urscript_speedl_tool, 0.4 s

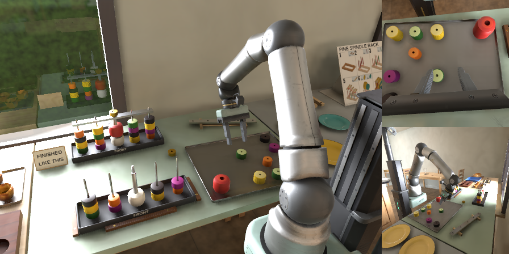R 175 627 905, 18 86 -47, -93 0 -36, 53. Base. Camera 718, 0 53 85, 100 -1 0

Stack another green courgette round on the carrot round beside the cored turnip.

speedl(in_tool([-0.017, -0.053, 0.016, 0.00, 0.00, 0.00]), a=5)
rq_move(132)
set_base([0.000, 0.000, 0.000])
